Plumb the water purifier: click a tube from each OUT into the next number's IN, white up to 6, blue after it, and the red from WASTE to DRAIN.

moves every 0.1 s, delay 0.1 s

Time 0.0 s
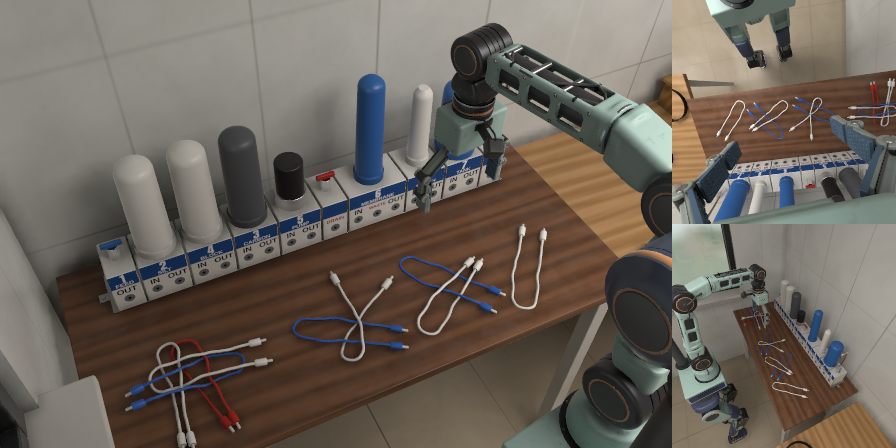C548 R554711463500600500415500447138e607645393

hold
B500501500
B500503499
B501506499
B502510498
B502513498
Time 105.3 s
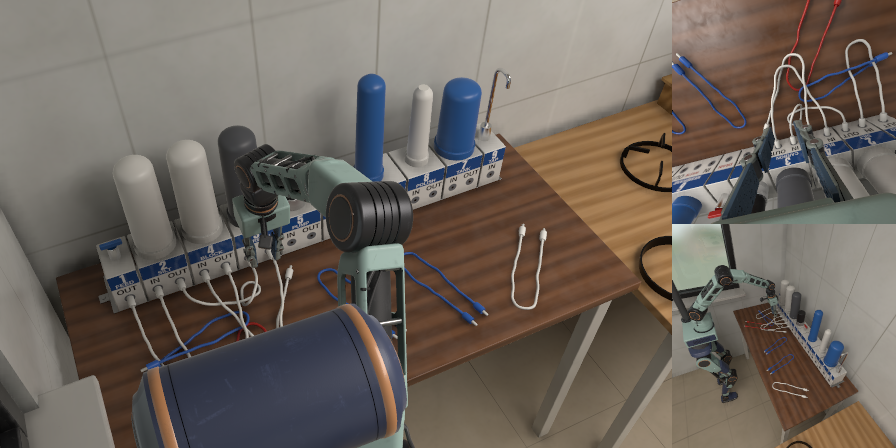C548 R464776483494599513409500459037e513668408

R503508507501502500500
R506516514502506500500e501510511
R508524521503514501500e498512513
R510530526506521502500
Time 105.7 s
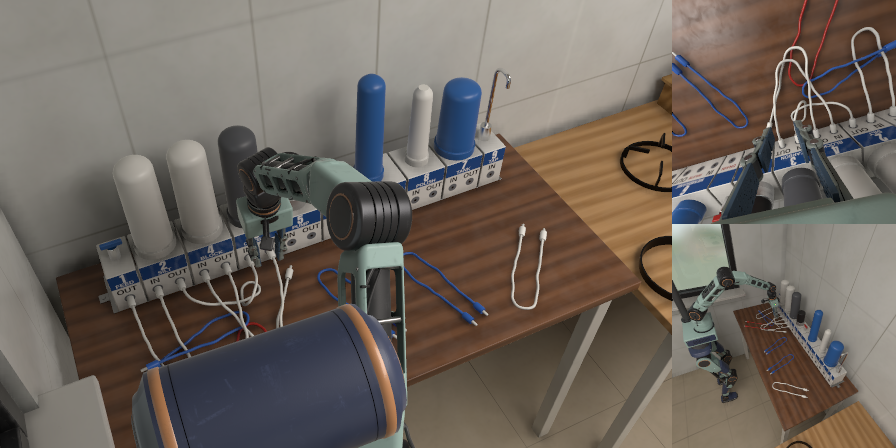C548 R466782488495599516405500470037e512671412

R511534527507525502500
R512535528508526501500
R510532527508524500500
R508528523506520500500
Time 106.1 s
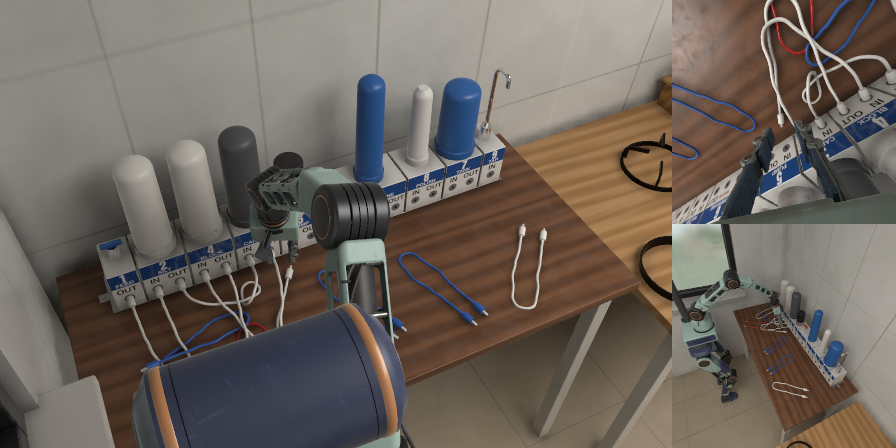C548 R471797500502596527400500506037e504678418

R507524518504514500500
R505520513503508500500
R503515507
R501510502
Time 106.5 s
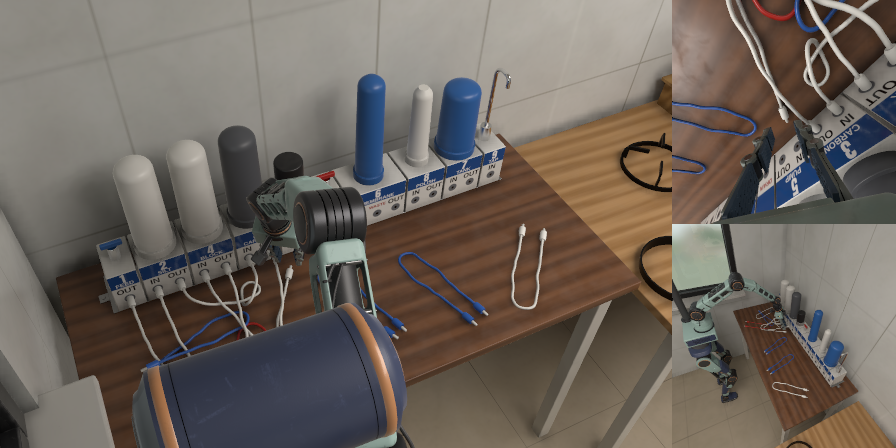C548 R473806506506595530402500520037e499685422

R501505501
hold
hold
hold
R505504496500498500486
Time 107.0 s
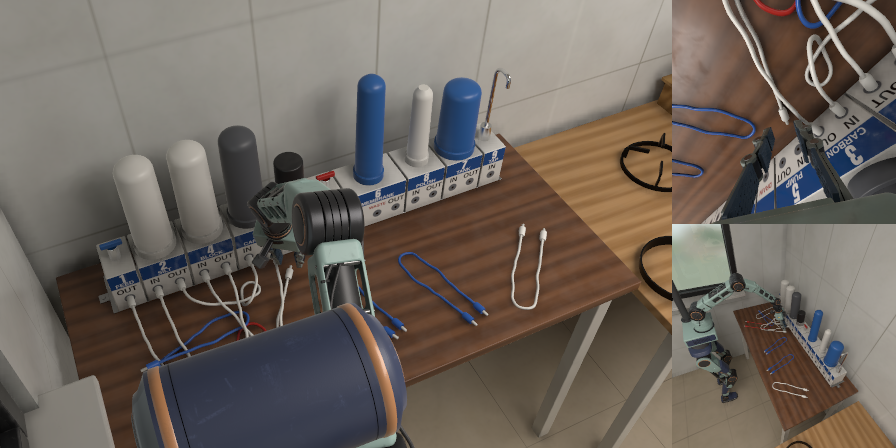C548 R474808506506595530402500520036e498686423

R509508493499495500500
R507511495
R502511498
R500512499
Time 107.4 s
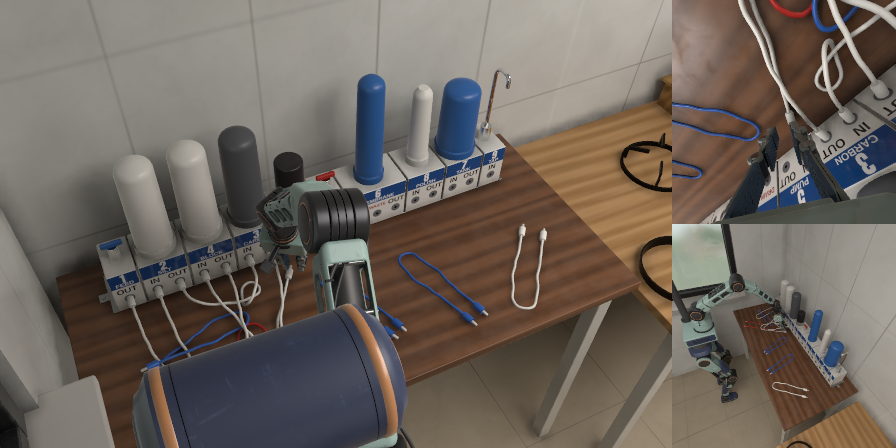C548 R476811504505595530401500516022e500686423

R500510500
R496506501
R492503501
R491502501
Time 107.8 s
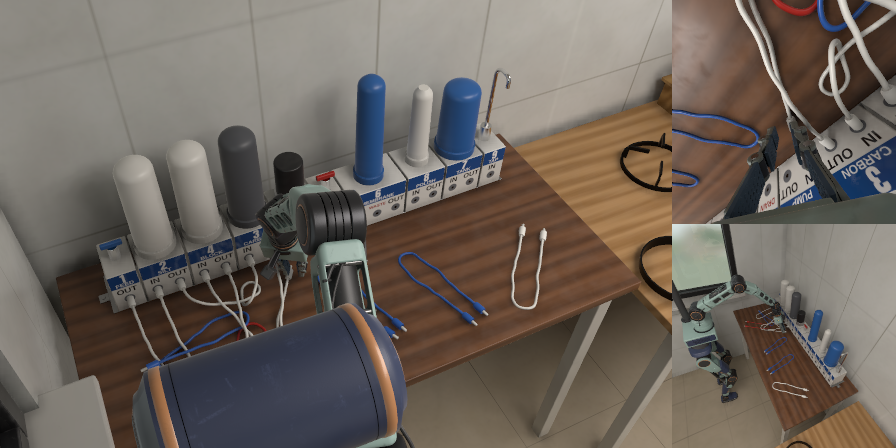C548 R475815504505595530401500516023e499688425

R492502501
R495504501
R498507501
R499510501
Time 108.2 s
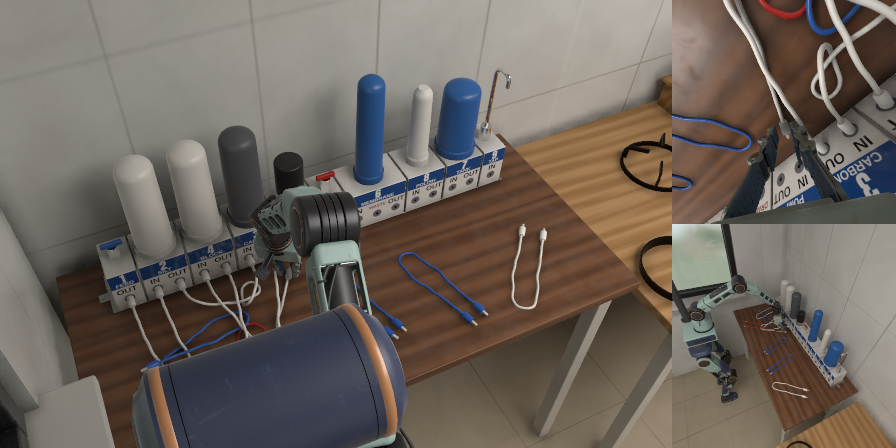C548 R472816504505595530401500516022e497690425

R499510500
R499508500
R500506500
hold
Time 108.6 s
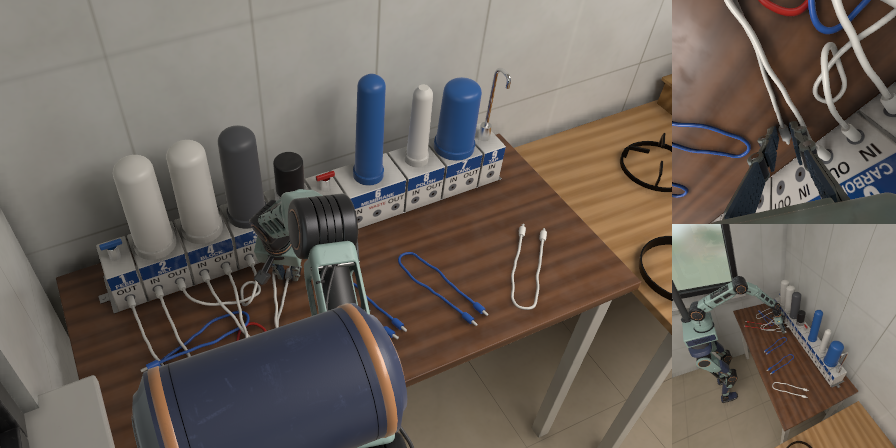C548 R472820505505595530401500516022e496692426

hold
R500502500500500500478
hold
hold
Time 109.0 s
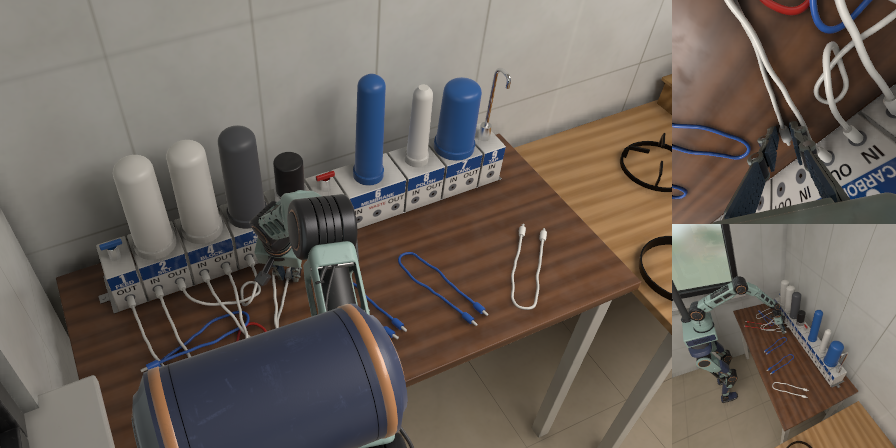C548 R473820505505595530401500516018e496692426

R499501500
hold
hold
hold
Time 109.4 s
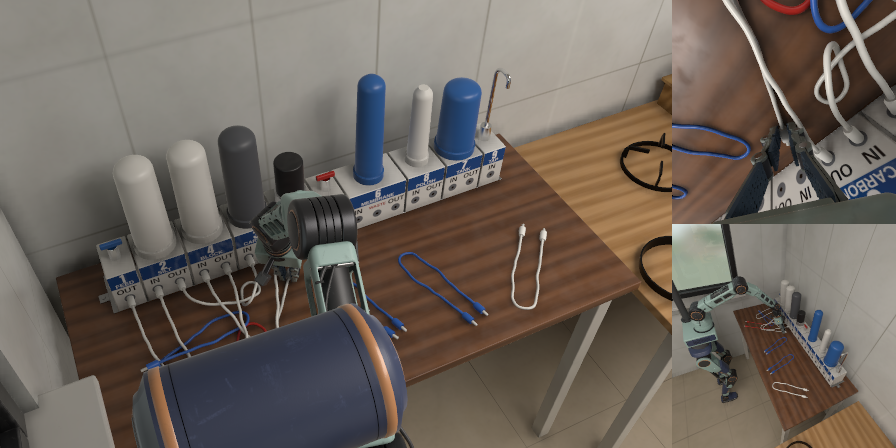C548 R472820505505595530401500516014e496692426

hold
R499490500
R500479500500498500500
R502469500500493500500
R505466500500486500500e528481493
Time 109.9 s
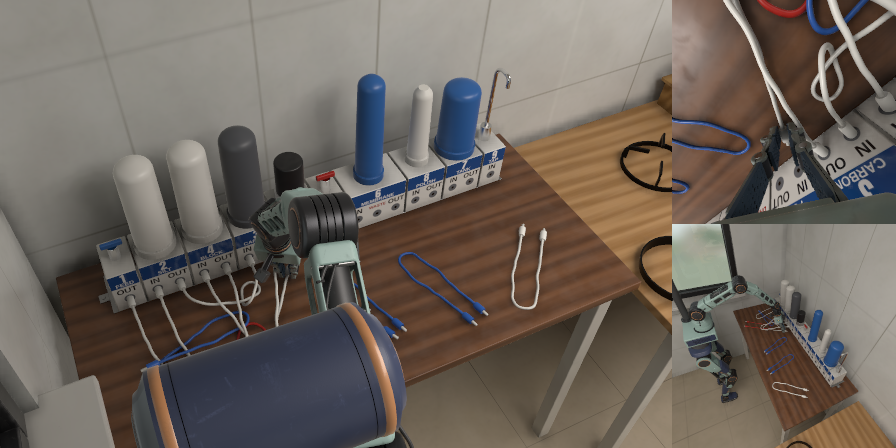C548 R472814504504595530401500513014e499687424

R509467501500480500500
R513473502499477500500
R517484504499475500500
R520499506500476500500
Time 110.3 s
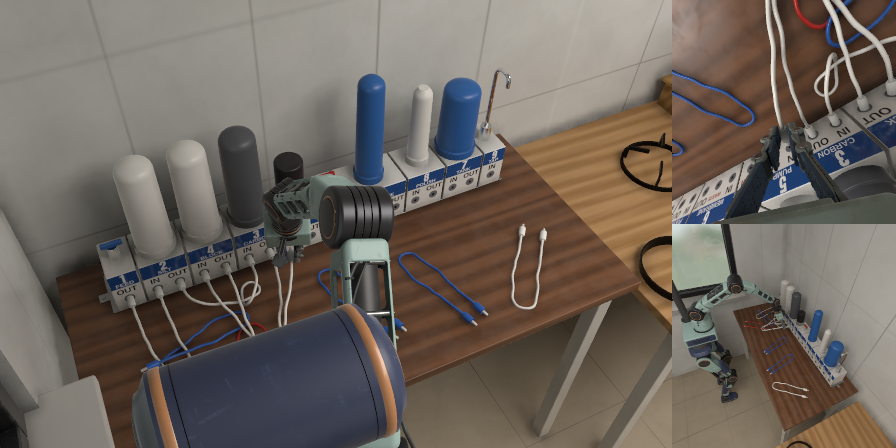C548 R476801505495595530402500482014e515682422

R514515511500482500500
R504524515500488500500
R496525517
R494519516
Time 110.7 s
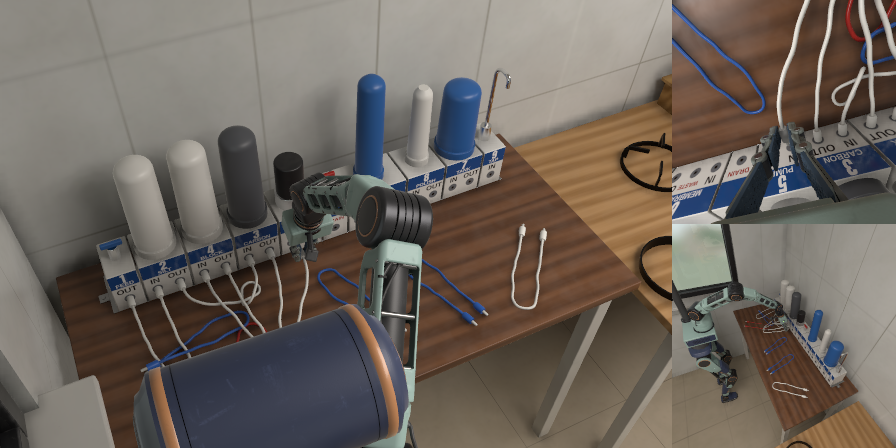C548 R481808510488596527409500459014e522692428

R494512512
R496507508
R498502504
R500500501
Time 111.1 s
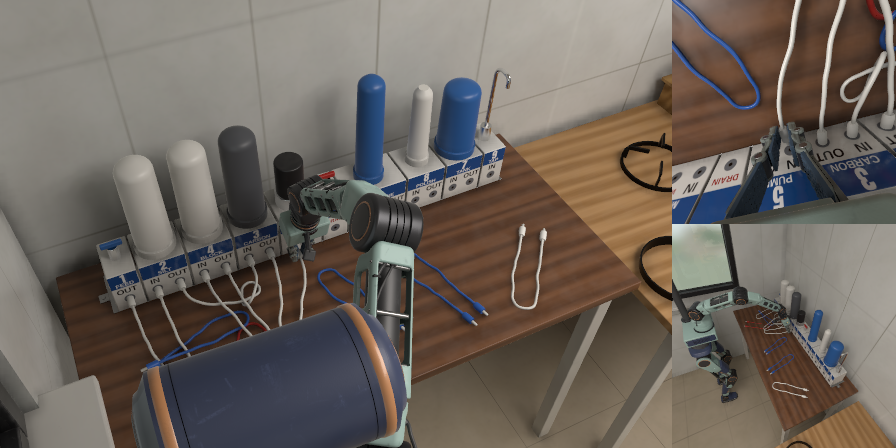C548 R479813515488595527409500459014e520697430

hold
hold
R499500502
R497499504500499500500
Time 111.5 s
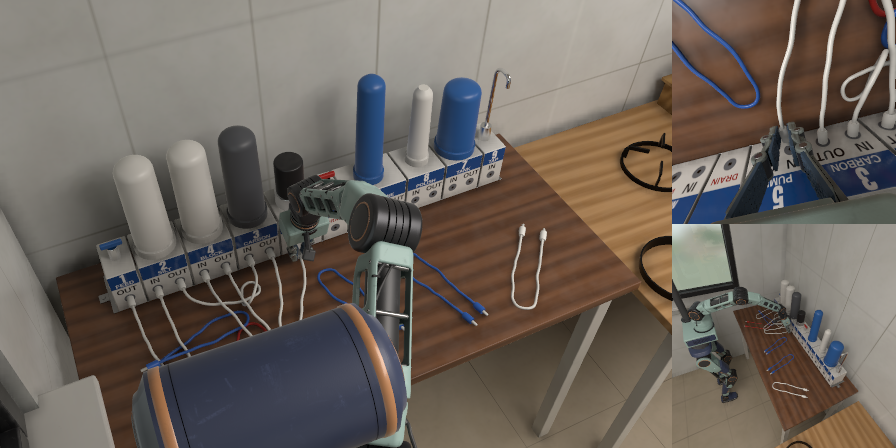C548 R479813515488595528409500459014e520697430

R497499505
R498500504
R498499503
R498498503
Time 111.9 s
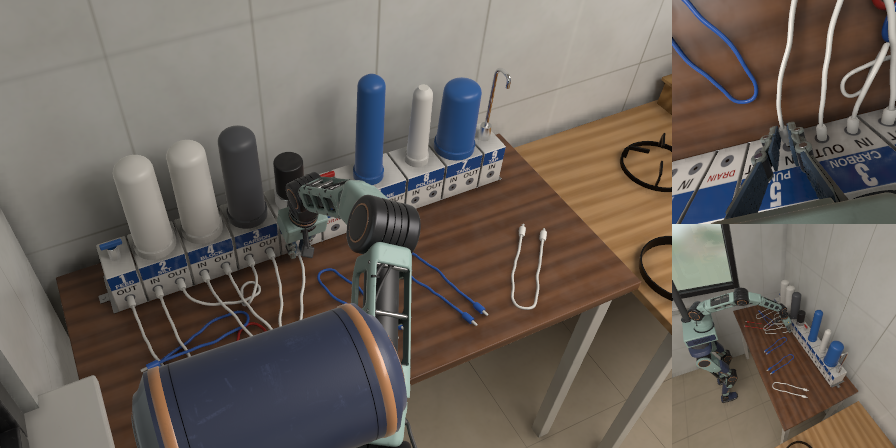C548 R478812517487595527409500459014e520699431

R498499504
R498500505
R498500504
hold
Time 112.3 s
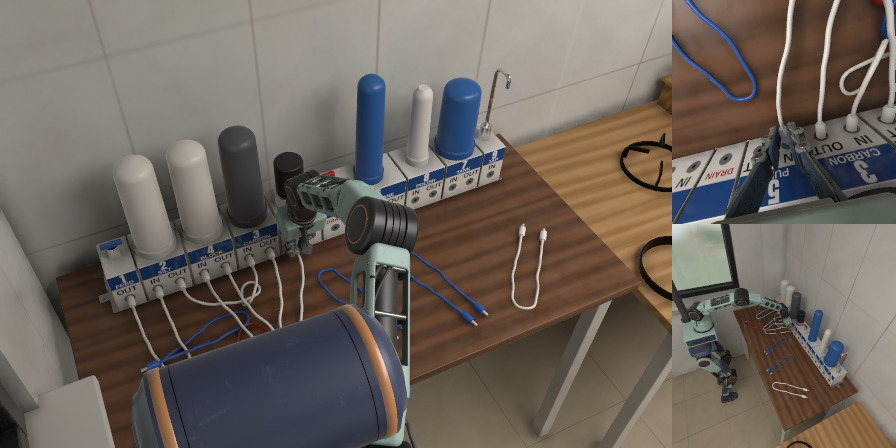C548 R477812518488596527409500458014e519700432

hold
R497499507
R496499510502500501500
R495498511
R495497512503501501500
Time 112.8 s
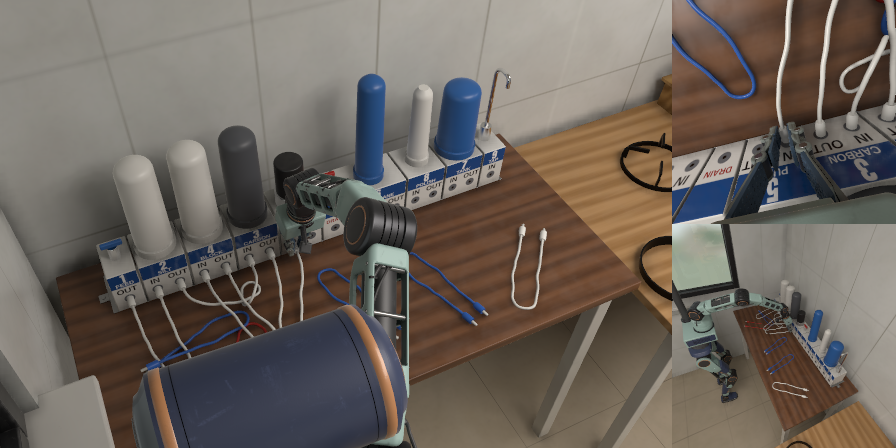C548 R477812519488596527409500458014e518701432

R493497515504501502500
R492496517505500502500
hold
hold
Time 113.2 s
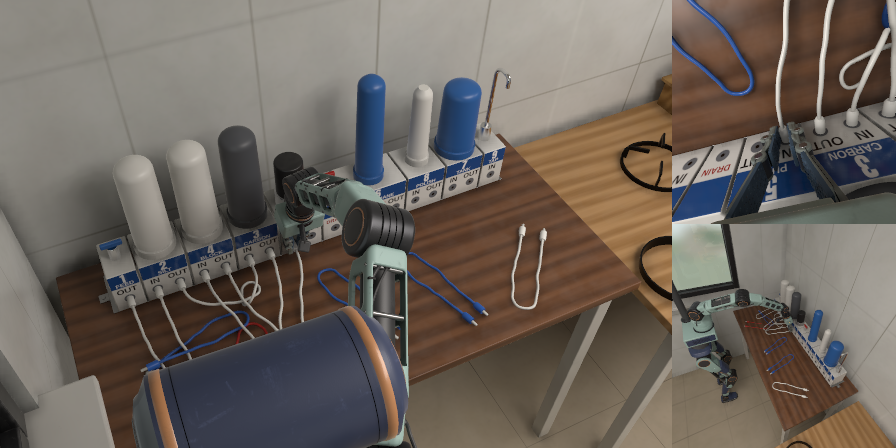C548 R476812520488596527409500459014e517702433

R496497509
R498498505503500501500
R500499502501500501500
R500499500
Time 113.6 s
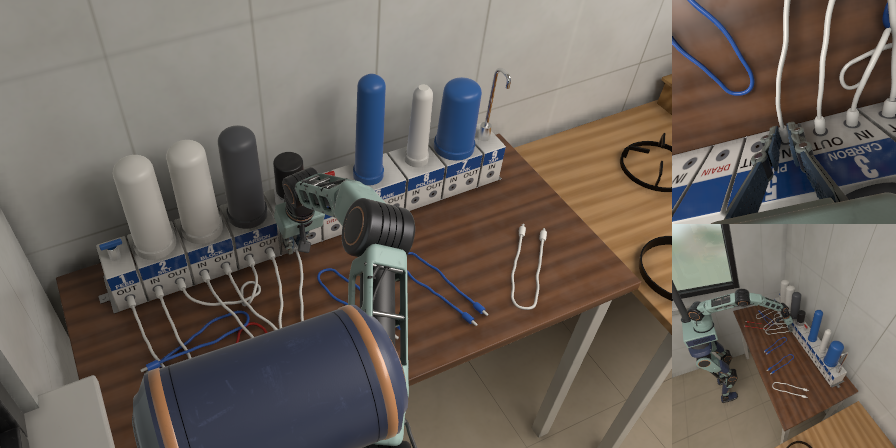C548 R476812520488595527409500459014e518701432

R501499499
hold
hold
R500499501500500499500
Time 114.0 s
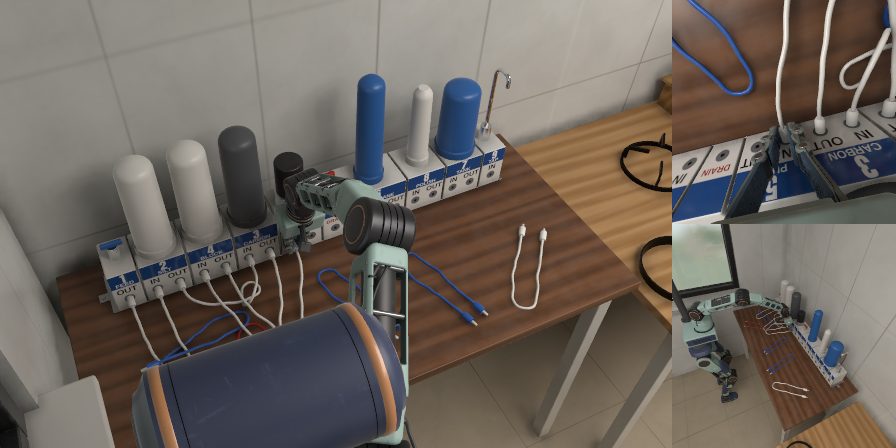C548 R476812520487595528409500459014e518701432

R499500502500500499522
hold
hold
hold
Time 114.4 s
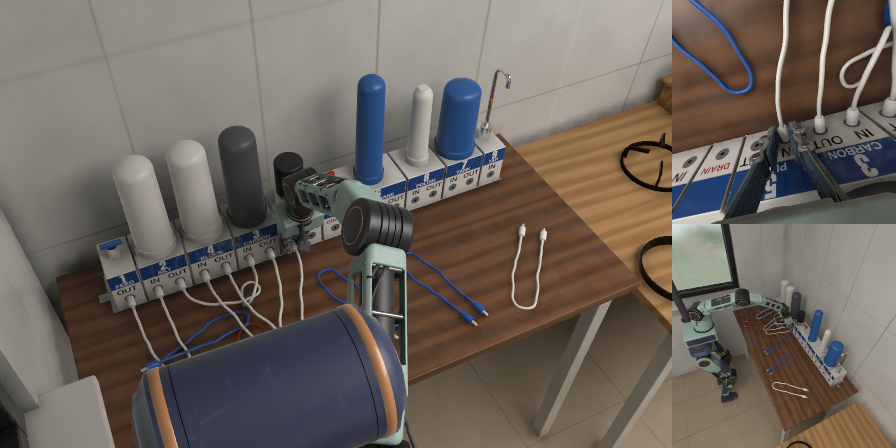C548 R476812521488595528409500459031e517702432

R500500500
hold
R500499499
R502491495
R506482489e511482492
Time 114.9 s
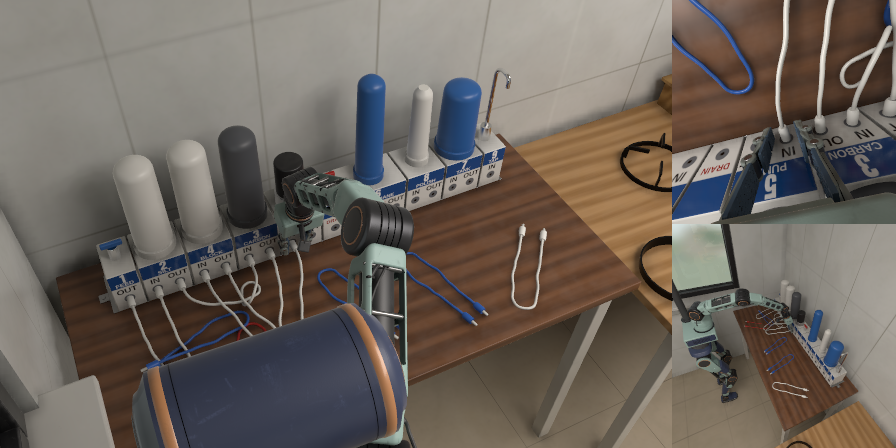C548 R476812520488595528409500458037e518700432

R511476478
R514476469
R515478467
R515481468
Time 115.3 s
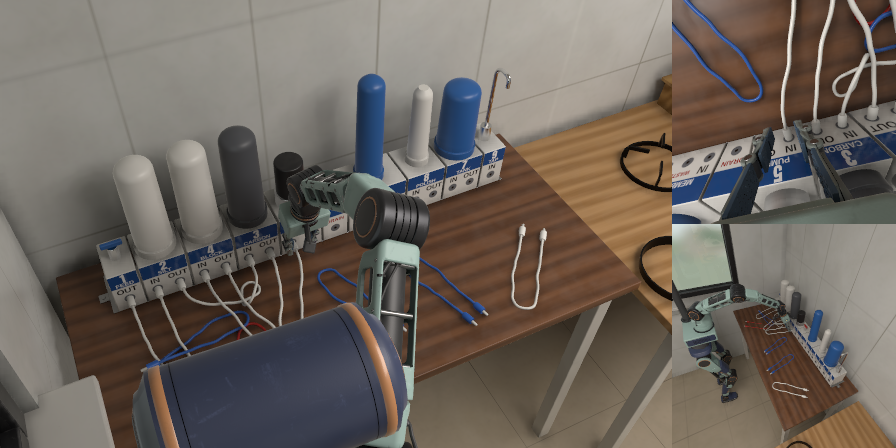C548 R481802510488595528409501459037e524685423

R513486472
R510490477
R507494485
R504496491
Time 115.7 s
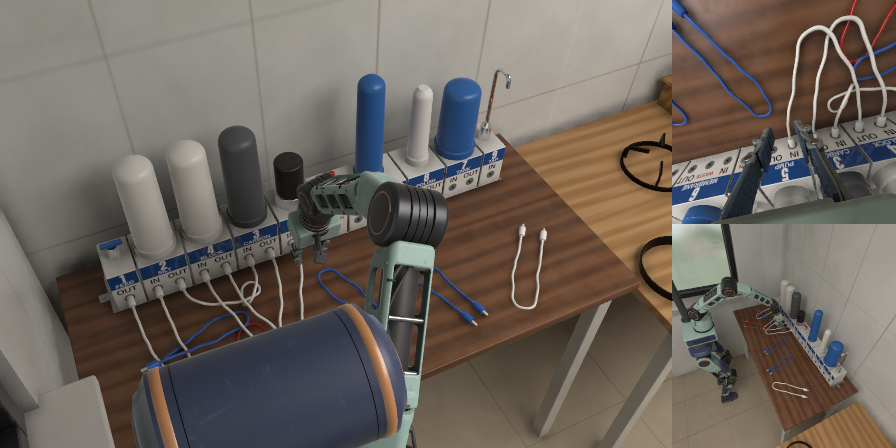C548 R486796498488595529409501459037e527676415

R502498496
hold
hold
hold
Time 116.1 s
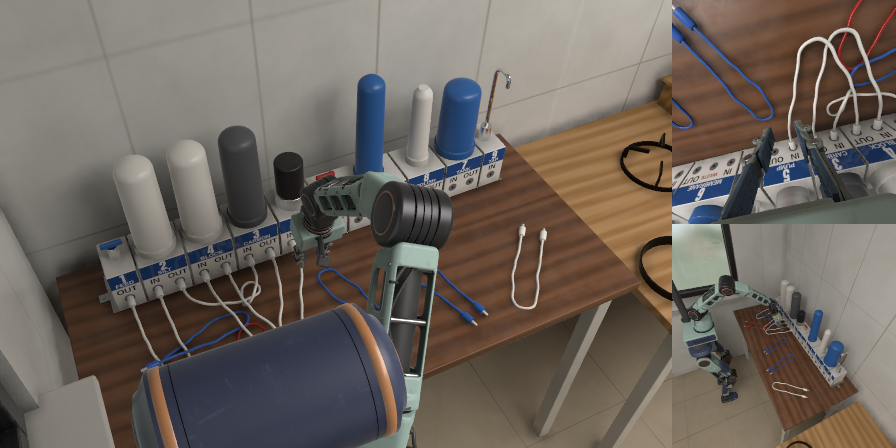C548 R487795497488595528409500459037e528675415

hold
B500497500
B500494500
B500491500
B500488500
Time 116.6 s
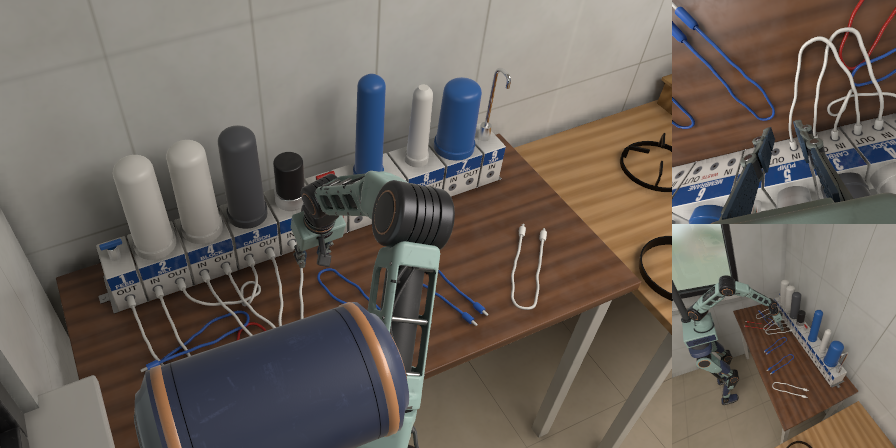C548 R488795498488595528409500459037e530675416

B500484500
B500481500
B501479499
B501476499
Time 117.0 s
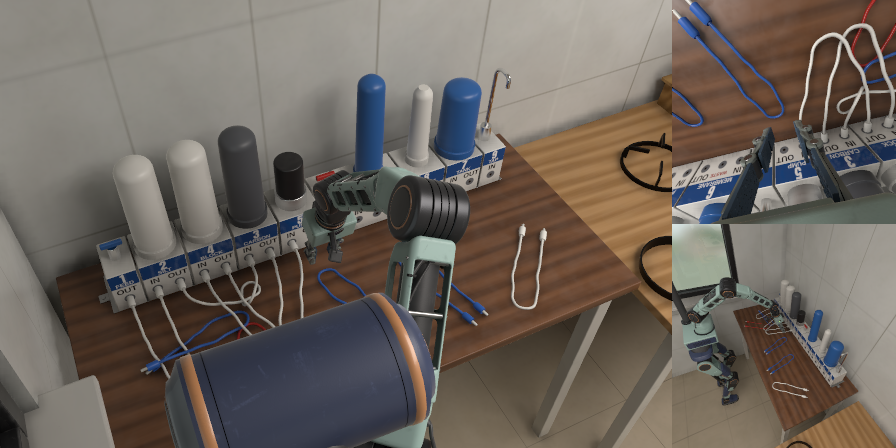C548 R495795501488595528409500459037e537675419

R500500500 B500474500
B500471500
B500469500
B501468500
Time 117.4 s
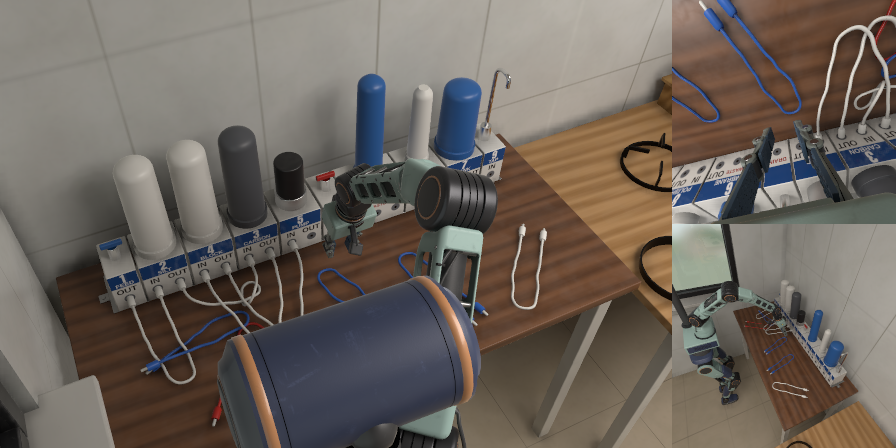C548 R506795505488595528409500459037e548675424

B501466500
B500464499
B500463499
B500463499
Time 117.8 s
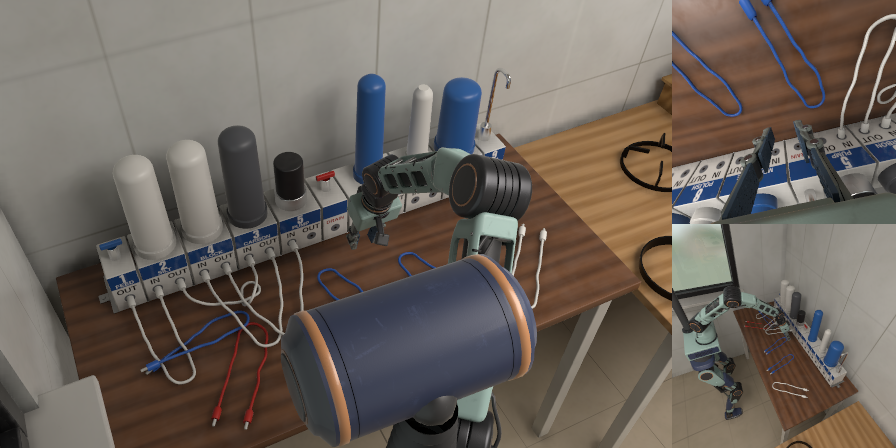C548 R520795512488595528409500459037e563675430

B501462500
B501461500
B500461500
B500462499
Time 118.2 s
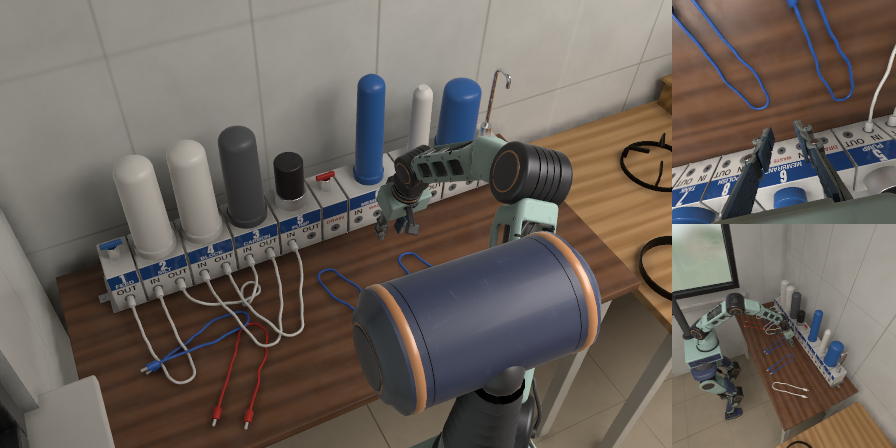C548 R536795519488595528409500459037e579675437

B500462499
B501462500
B501464500
B500465500
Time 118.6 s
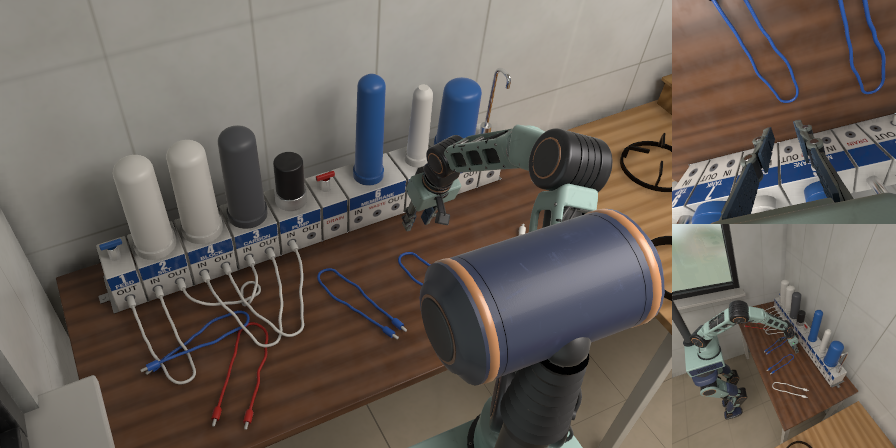C548 R552795526488595528409500459037e594675444

B500466499
B500467499
B501469500
B501471500
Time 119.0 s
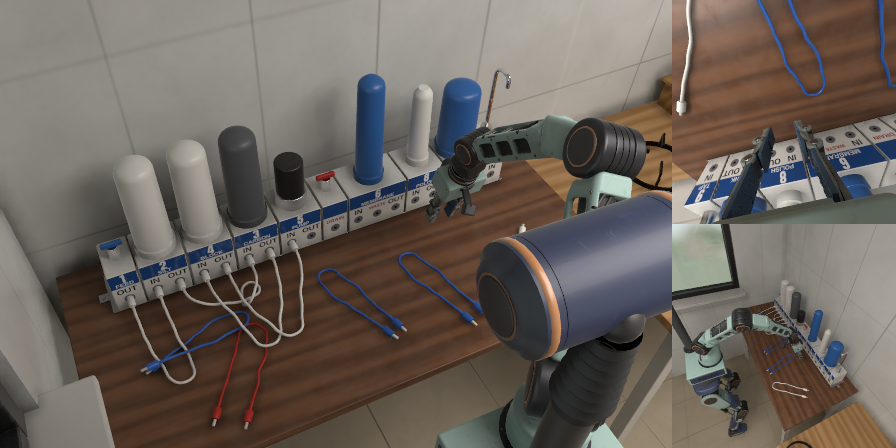C548 R565795532488595528409500459037e607675450

B500474500
B500476500
B500479500
B500482499
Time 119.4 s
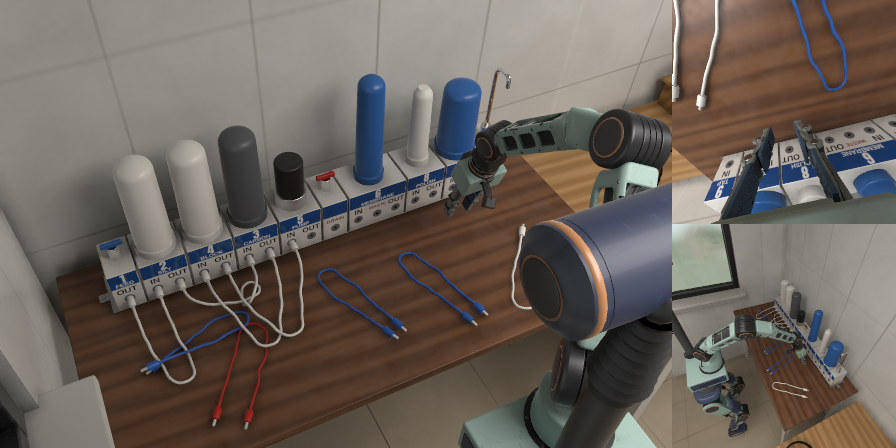C548 R576795536488595528409500459037e617675455

B500484499
B500487500
B500490500
B500494500
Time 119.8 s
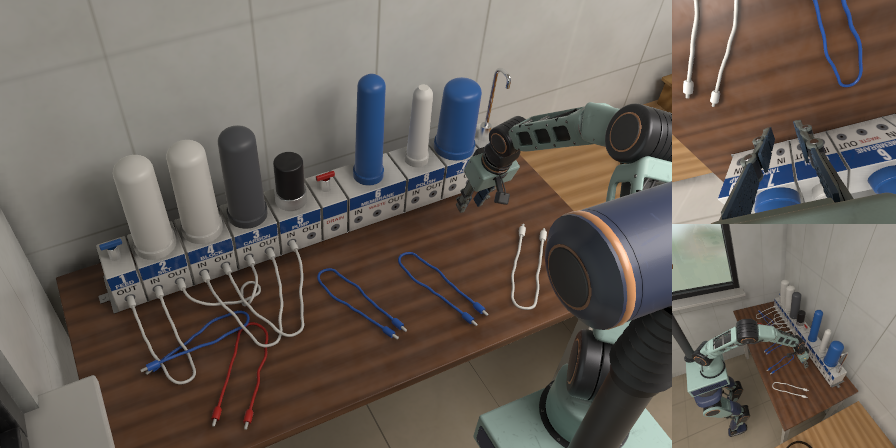C548 R582795539488595528409500459037e623675457

hold
hold
R501500500
R510502500500503500500
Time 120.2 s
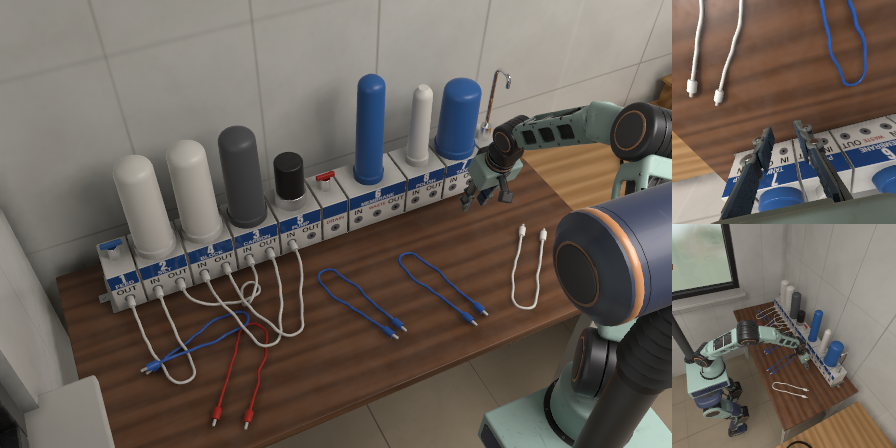C548 R583795539488595528409500459037e623675457

R521504499500508500500
R531506498500517500500
R538507498500524500500
R541508499500528500500
